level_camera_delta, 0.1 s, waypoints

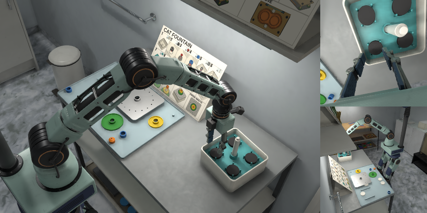R 213 1081 835, 0 100 0, 56 0 -83, 53. Base. Camera 1205, -1 72 69, 100 1 0

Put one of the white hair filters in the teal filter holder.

R380490560500515501506 B500500500
